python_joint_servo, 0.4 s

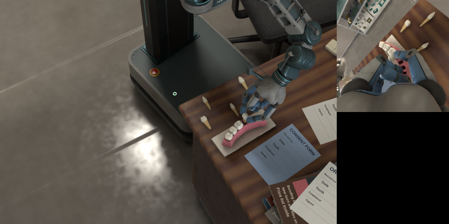R joints 47 -63 53 86 57 44 -107, 575 -239 105, -9 -65 -76, 11 75 -66, 0, tips 0 22 128, 17 0 159, 0 -18 96, -17 0 159. Torso joints 576. Base. Camera 1132 -944 1737, -39 27 -88, 62 78 -3
arm.servo_j([0.824, -1.093, 0.917, 1.506, 0.987, 0.763, -1.859])
arm.gripper.move(0.000)
arm.move_thumb(0.000, 0.022, 0.128)
arm.move_index(0.017, 0.000, 0.159)
arm.move_middle(0.000, -0.018, 0.096)
arm.move_ring(-0.017, 0.000, 0.159)
torso.move(0.576)
base.move(0.000, 0.000, 0.000)

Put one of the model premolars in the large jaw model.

arm.servo_j([0.821, -1.085, 0.974, 1.496, 0.948, 0.733, -1.809])
arm.move_thumb(0.000, 0.029, 0.121)
arm.move_index(0.003, 0.000, 0.153)
arm.move_middle(0.000, -0.023, 0.096)
arm.move_ring(-0.003, 0.000, 0.152)
